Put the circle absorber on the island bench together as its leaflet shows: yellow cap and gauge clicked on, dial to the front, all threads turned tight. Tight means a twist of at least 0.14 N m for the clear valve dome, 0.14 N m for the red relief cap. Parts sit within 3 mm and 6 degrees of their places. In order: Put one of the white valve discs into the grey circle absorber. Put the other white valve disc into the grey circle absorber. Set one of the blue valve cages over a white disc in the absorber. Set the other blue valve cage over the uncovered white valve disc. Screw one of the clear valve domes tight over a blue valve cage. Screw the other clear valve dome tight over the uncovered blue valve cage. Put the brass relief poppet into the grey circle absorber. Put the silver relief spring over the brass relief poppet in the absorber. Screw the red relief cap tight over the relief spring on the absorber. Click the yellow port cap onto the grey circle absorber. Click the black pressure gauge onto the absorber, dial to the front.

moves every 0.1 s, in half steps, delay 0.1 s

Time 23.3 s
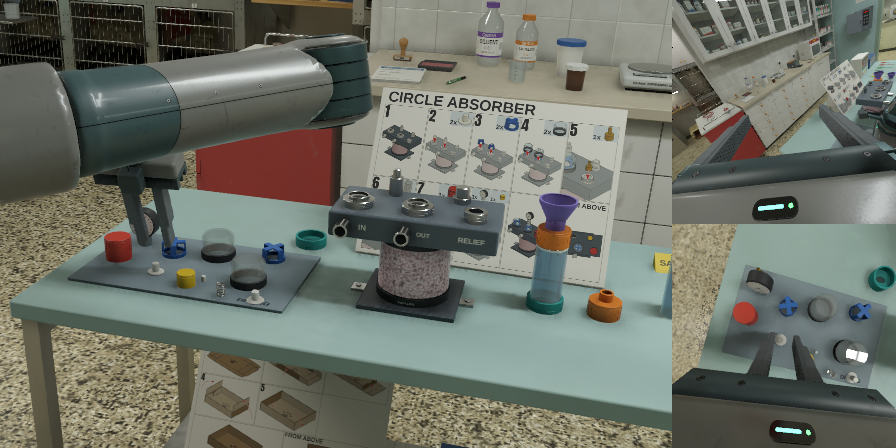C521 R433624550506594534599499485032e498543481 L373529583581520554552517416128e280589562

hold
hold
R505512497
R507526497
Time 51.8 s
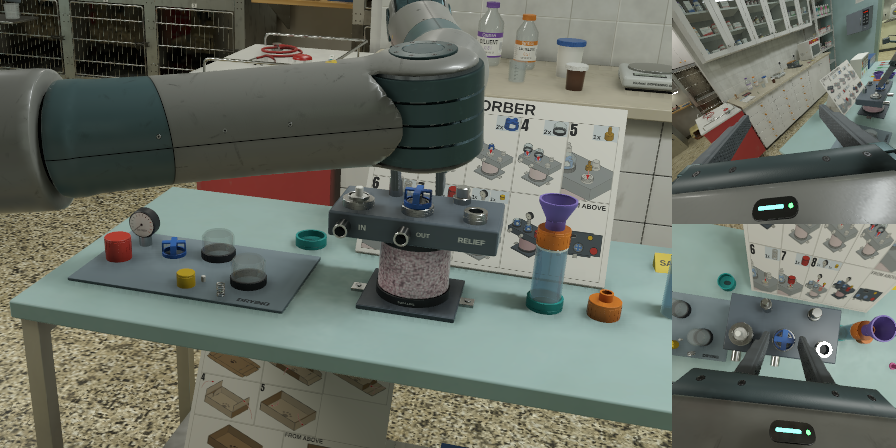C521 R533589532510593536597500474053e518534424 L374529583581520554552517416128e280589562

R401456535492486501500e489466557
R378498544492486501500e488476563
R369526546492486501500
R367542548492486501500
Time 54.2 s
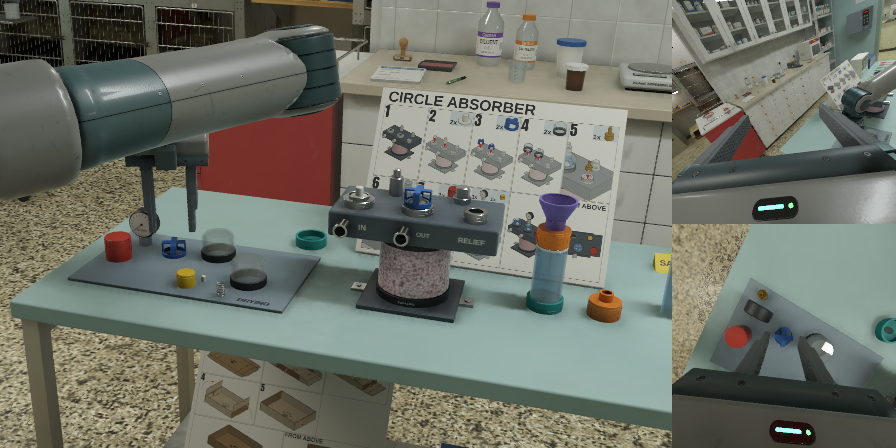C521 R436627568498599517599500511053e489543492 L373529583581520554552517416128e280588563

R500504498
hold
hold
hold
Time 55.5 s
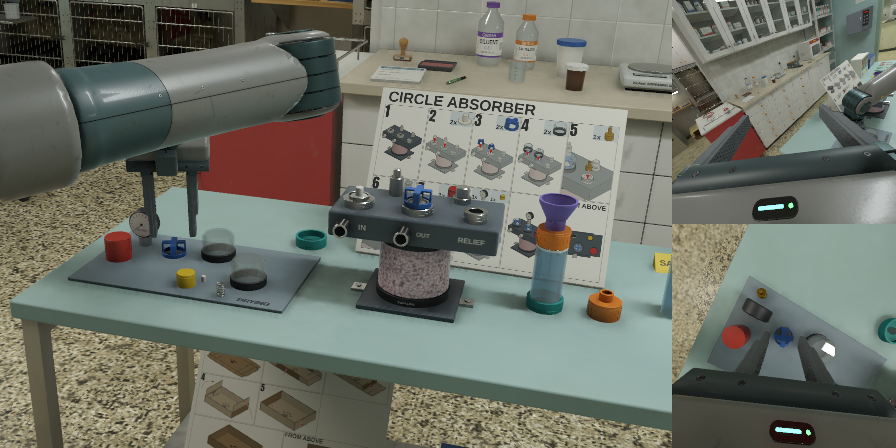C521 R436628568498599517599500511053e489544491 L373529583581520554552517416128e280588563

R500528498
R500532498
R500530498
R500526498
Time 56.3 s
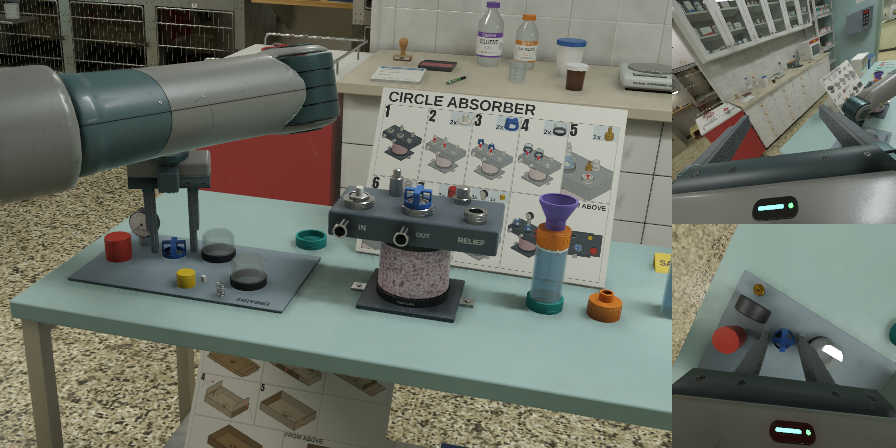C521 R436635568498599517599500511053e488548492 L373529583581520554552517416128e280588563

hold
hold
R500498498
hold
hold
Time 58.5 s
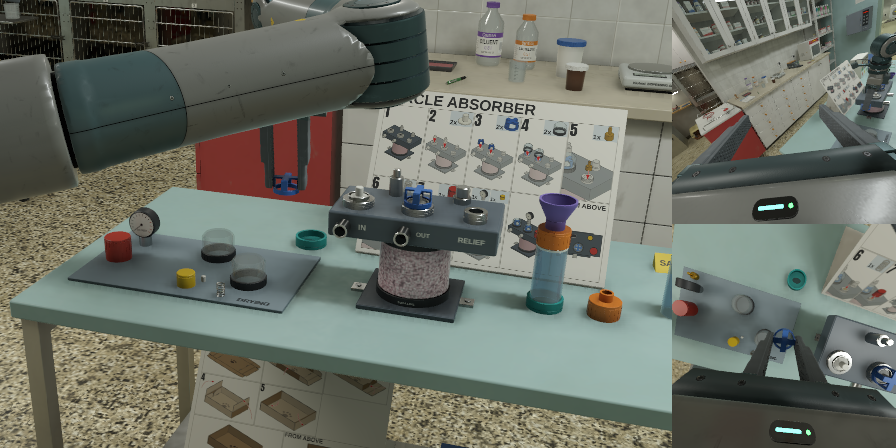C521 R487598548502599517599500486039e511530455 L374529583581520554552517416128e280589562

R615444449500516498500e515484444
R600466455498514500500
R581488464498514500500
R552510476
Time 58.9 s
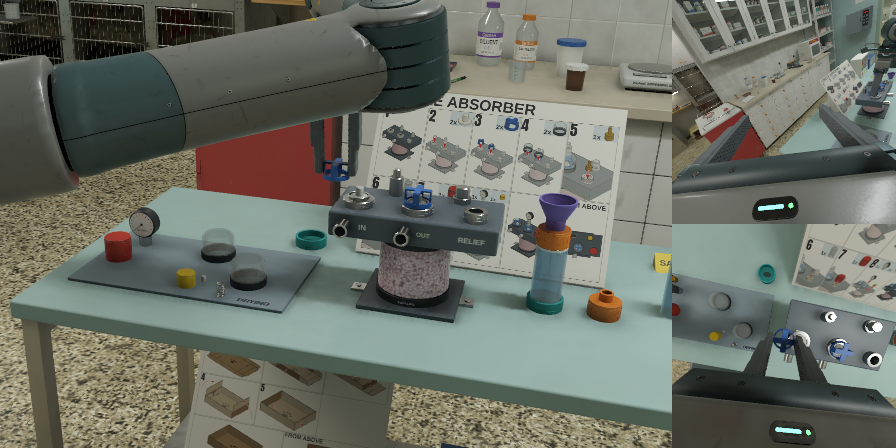C521 R507589539504598517597500477039e514528443 L374529582581520554552517416128e280589562

R527522486500506498500
R509522493
R501514496
R498506500
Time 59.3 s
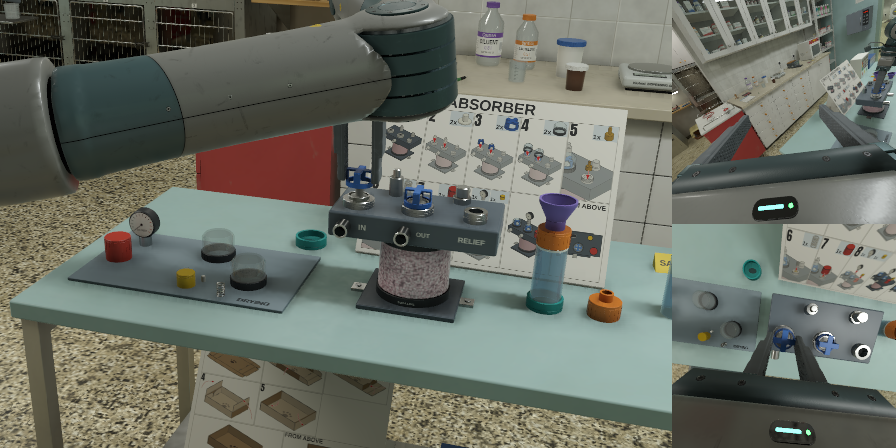C521 R512592537505599516596500474039e515530441 L374529583581520554552517416128e280589562

hold
R498500500
hold
hold
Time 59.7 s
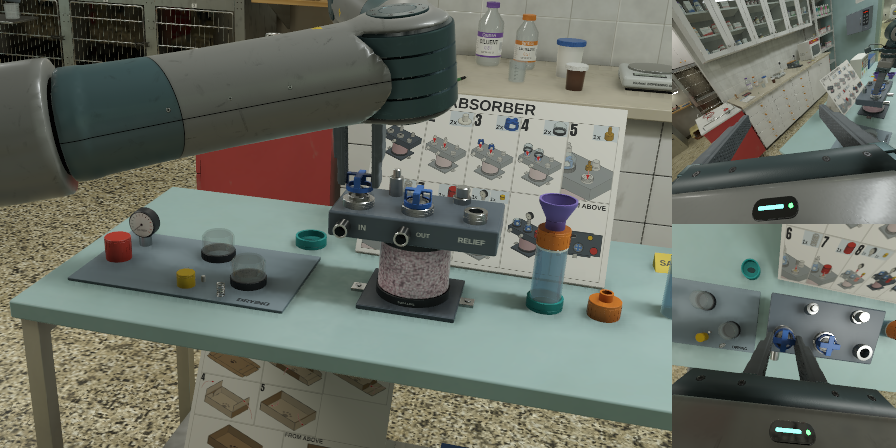C521 R512593537505598517596499474039e515530441 L374529583581520554552517416128e280588562

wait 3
R496496499
hold
hold
R496504499
R496510497
R496518497
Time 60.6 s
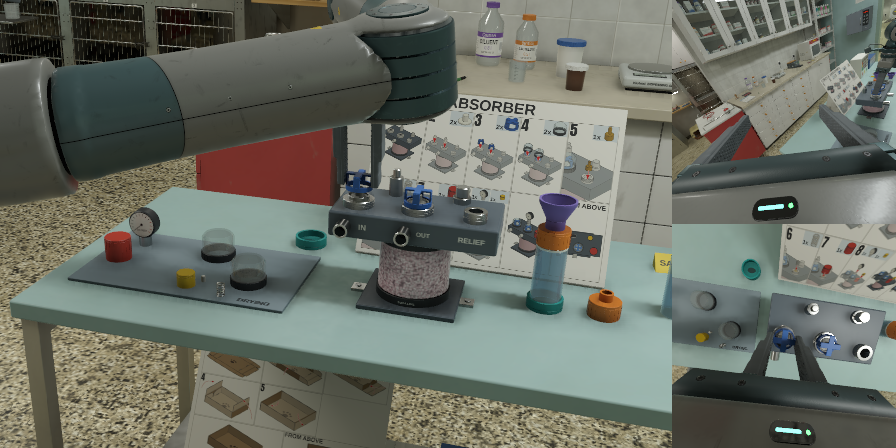C521 R512593537505598517596499474039e515531441 L374529583581520554552517416128e280588562

R498518498
R498514498
hold
hold
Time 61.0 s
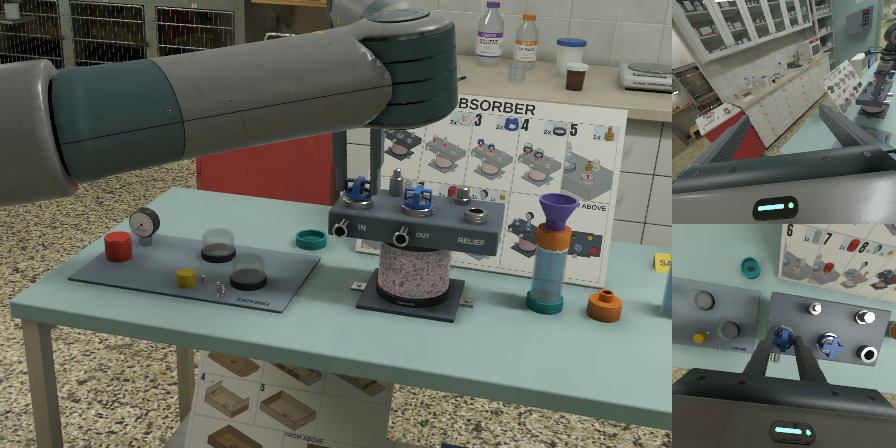C521 R512596537505598517596499474039e515532441 L374529583581520554552517416128e280588562

hold
hold
R498498500500500500514
hold
hold
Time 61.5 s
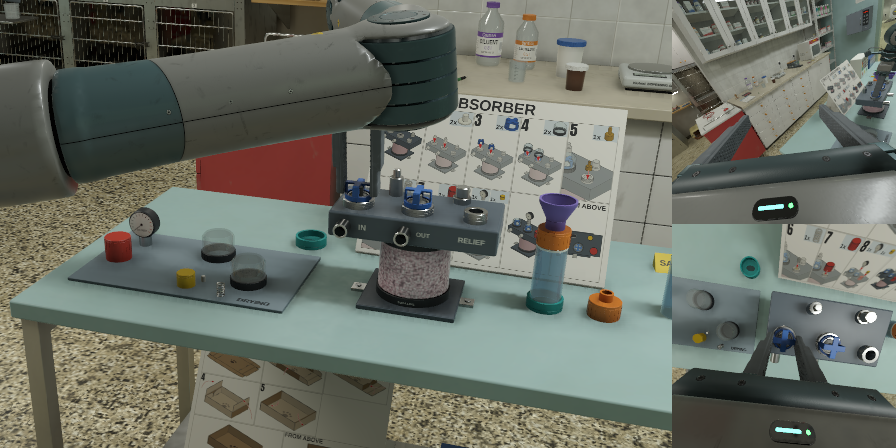C521 R512596537505599516596500474053e515532441 L374529583581520554552517416128e280588562

hold
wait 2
R498476498
R496454499
R488422502498500502500
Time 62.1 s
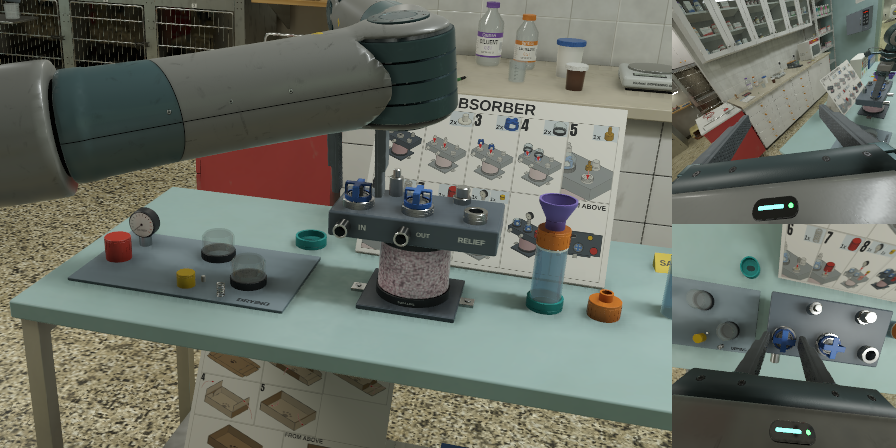C521 R512595537505599516596500474053e515531441 L374529583581520554552517416128e280589562

R472410510494500501521e483454534
R443432526491500503500
R415474541490500502500
R397520553490502502500
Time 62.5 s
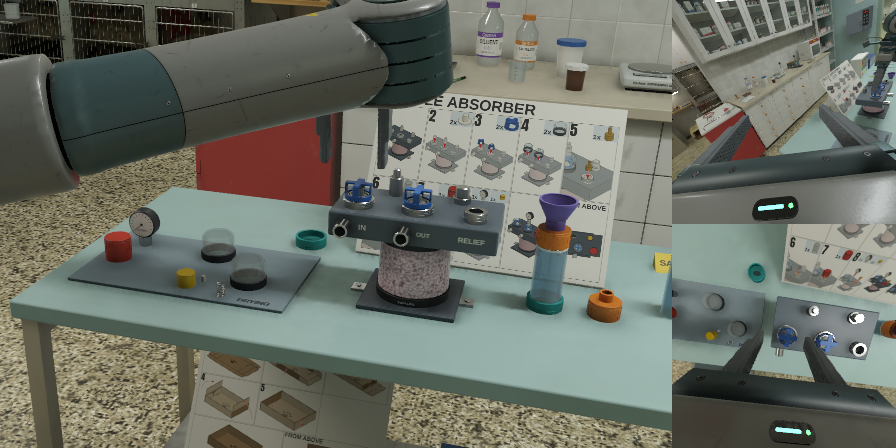C521 R507583540504599514596500474074e512525448 L374529582581520554552517416128e280588562

R390550556491500503500
R390566556491500503500
R390570554
R390572554494500501500e457522594
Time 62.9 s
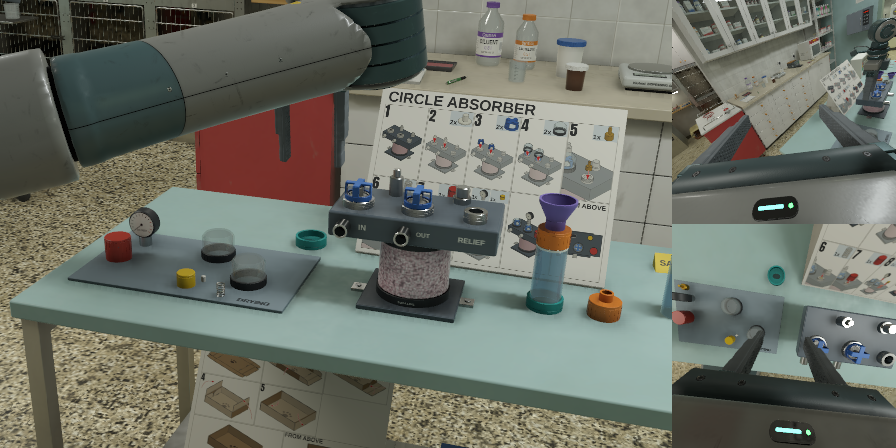C521 R490591549503600508596500473074e507527462 L374529583581520554552517416128e280588562

R390572556494500501500e451520595
R390572556493500503500
R390572556493500503500
R392574554493500503500
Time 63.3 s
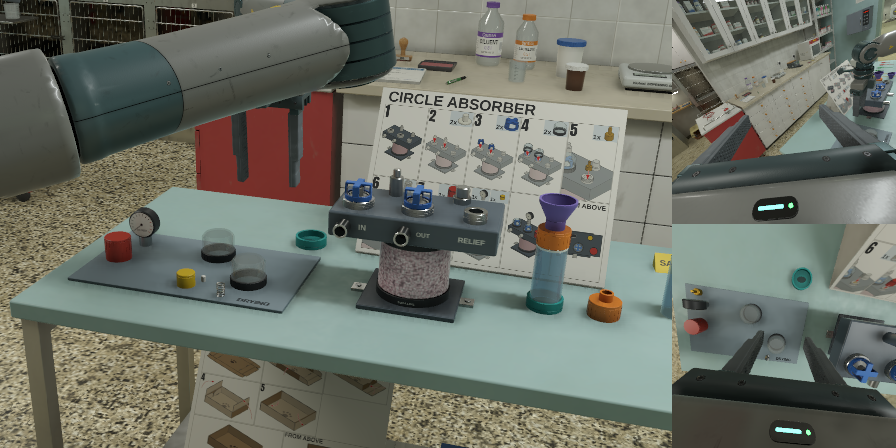C521 R472603558502600504596499473074e499530477 L373529583581520555552517416128e280588562

R399572551
R419576540496500501500
R443576527496500501500
R468566513
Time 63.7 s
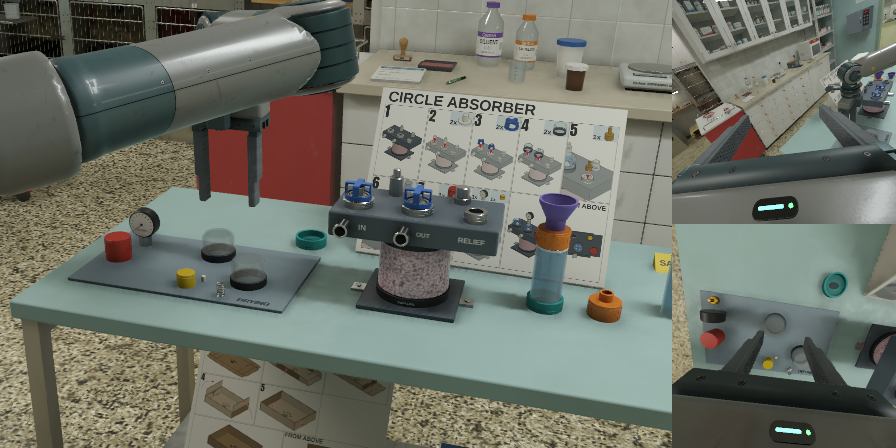C521 R457615566501600501596499473074e491537489 L373529583581520554552517416128e280588562

R485550504
R496530499
R500518498
hold
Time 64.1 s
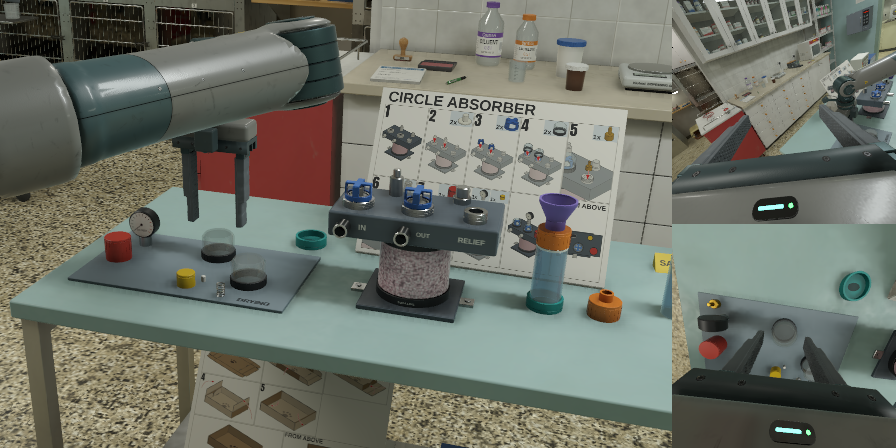C521 R455623567501600499596499473074e489540491 L373529583581520554552517416128e280588562

hold
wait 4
R501498496
hold
R503498496
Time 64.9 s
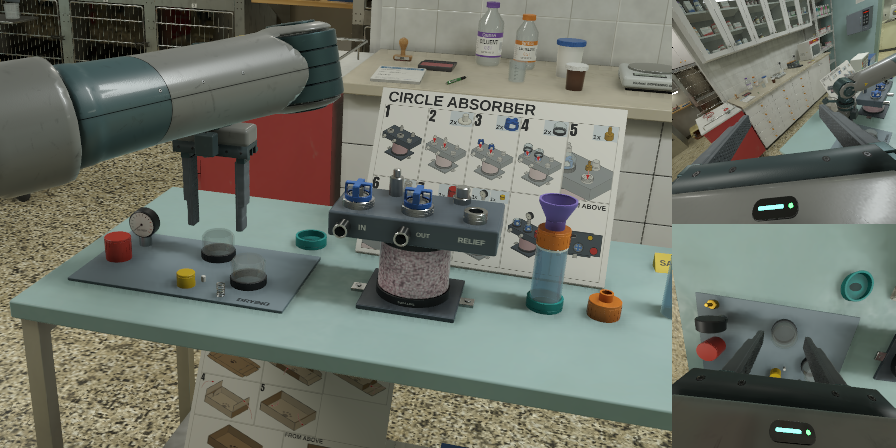C521 R455624567500600500596500473074e489541491 L373529583581520554552517416128e280588562

hold
hold
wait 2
R500510498
R498522498
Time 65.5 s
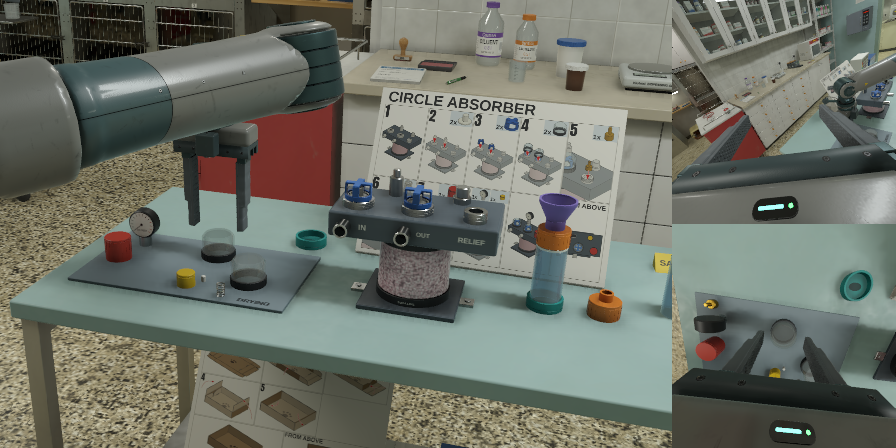C521 R455624567500600500596500473074e489541491 L373529583581520554552517416128e280588562

R498536498
R500544498
R500548498
R500546498
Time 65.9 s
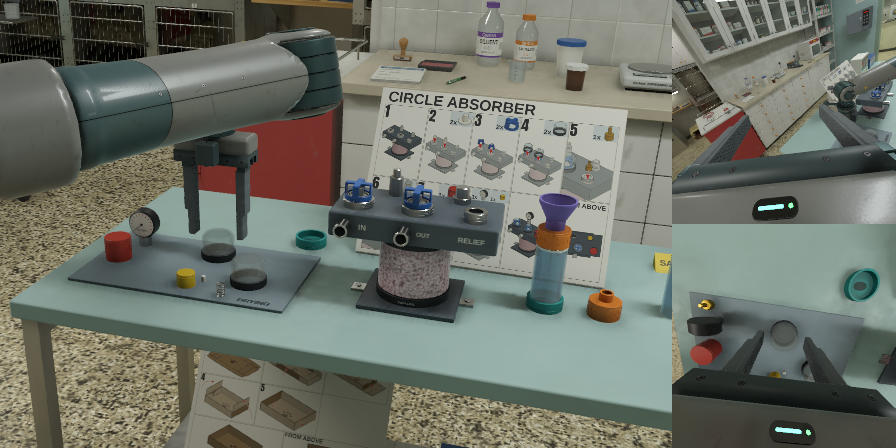C521 R455629567500600500596500473074e489544491 L373529583581520554552517416128e280588562

R498538498
R499530496
R500518498
hold
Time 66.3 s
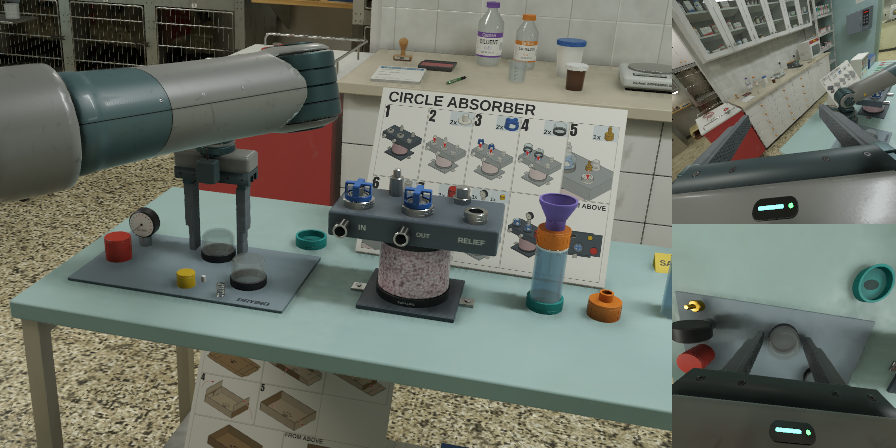C521 R455636567500600500596500473074e489548492 L373529583581520554552517416128e280588562

hold
R500500498500500500479
hold
hold
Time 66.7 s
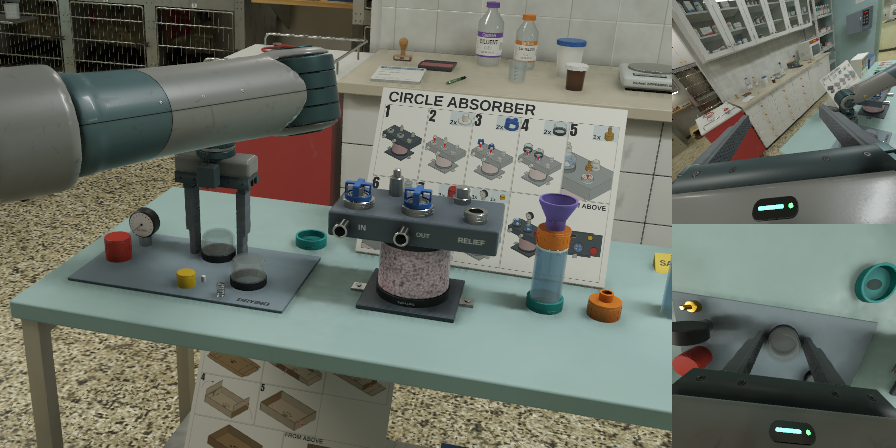C521 R455637567500600500596499473056e489549492 L373529583581520554552517416128e280588562

hold
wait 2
R498478498
R498454498
R503422496500494500500
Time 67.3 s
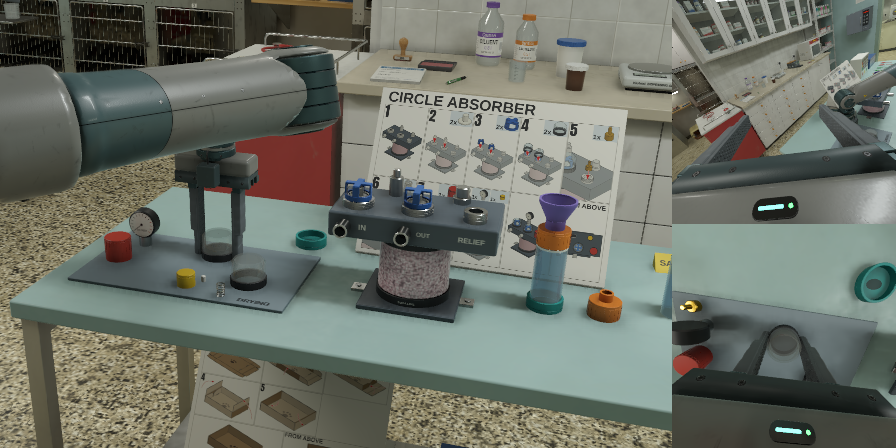C521 R455636567500600500596500473056e489548492 L373529583581520554552517416128e280588562

R507400495500486500500e506444491
R516382490500476500500e508434487
R527374484500470500500
R544372477500468500500
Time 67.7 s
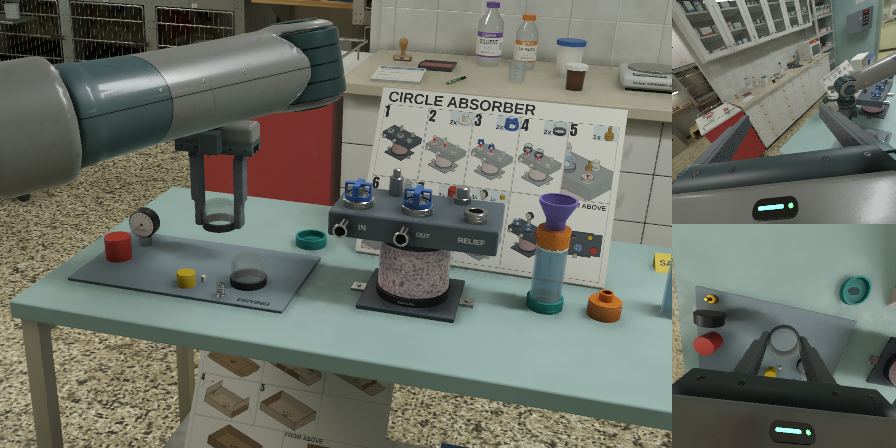C521 R457618566501600500599499483056e491537489 L373529583581520554552517416128e280588562

R560380469500466500500
R577392461500464502500
R592406456498464502500
R605422450498466500500
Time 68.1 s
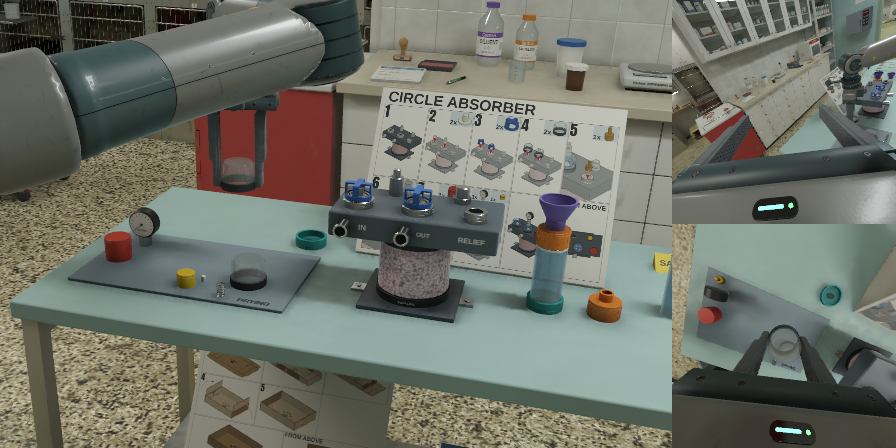C521 R468600561500600500600500503056e496529481 L373529583581520554552517416128e280588562

R612436445500468500500
R617448441500468500500
R621456440500470500500
R623460440500470500500e532488438
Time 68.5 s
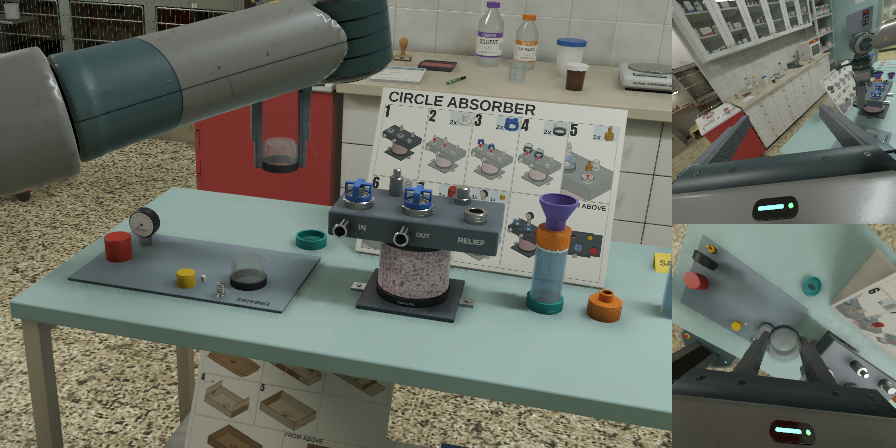C521 R486591553500600500598500521056e504527469 L373529583581520554552517416128e280588562

R622460442500472500500e527488442
R620460442500470500500
R621460440498470498500
R621460440498470498500
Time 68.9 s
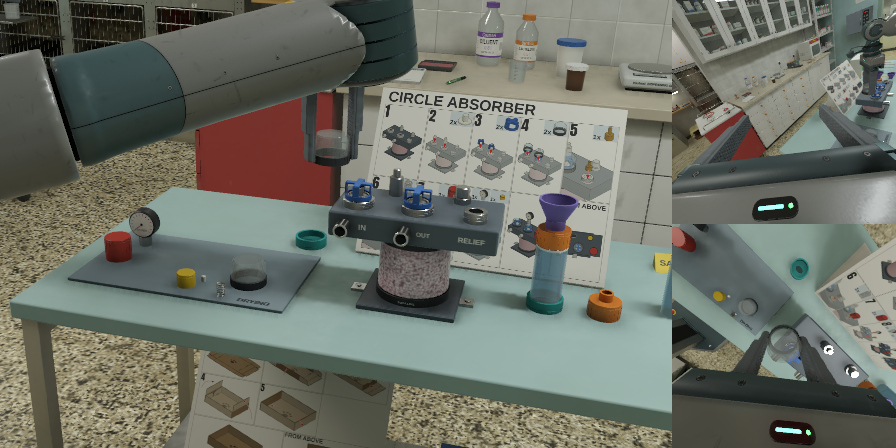C521 R506585544500600500593500536056e508525459 L374529583581520554552517416128e280589562

R621462440500470498500
R620470442500470500500
R614482445500468500500
R590512455500470498500
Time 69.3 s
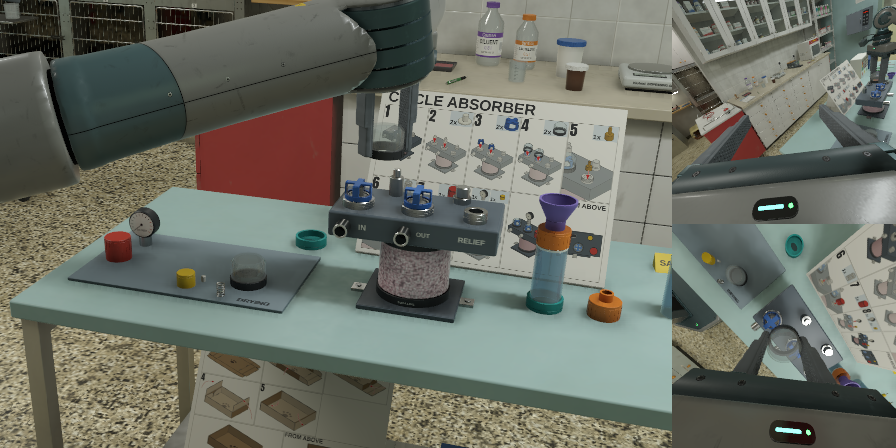C521 R526580535499600500586500551056e511526452 L374529583581520554552517416128e280589562

R562540469500472498500
R533550481
R514544490500488498500
R503528496
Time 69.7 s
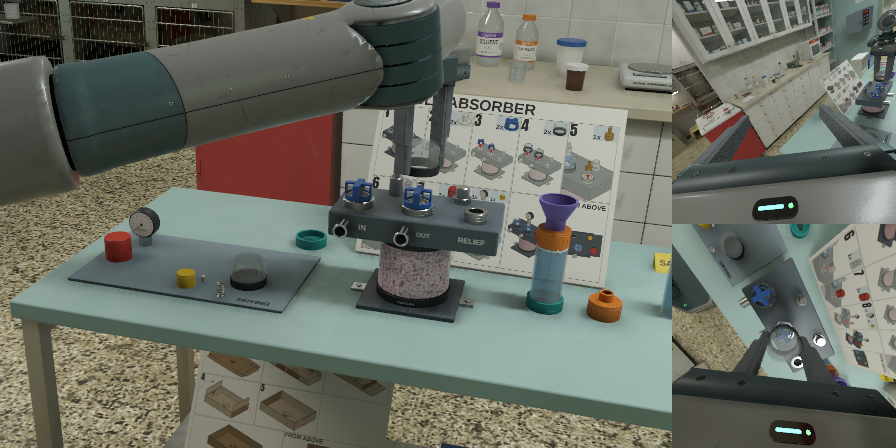C521 R533586531500600500579500561056e513528449 L374529583581520554552517416128e280589562

R498516498
hold
hold
hold
